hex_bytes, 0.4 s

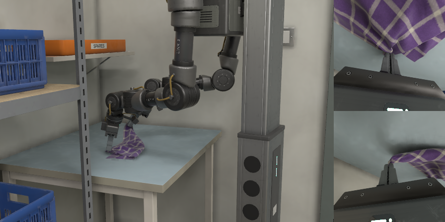R -175 380 1753, -54 84 6, 44 34 -83, 2. L -241 431 1531, -23 96 18, 3 19 -98, 2. Base. Camera 1236, 0 18 98, 100 1 0

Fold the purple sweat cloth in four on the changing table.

800800800800800800FE28057FA82B800800800FFF800800800
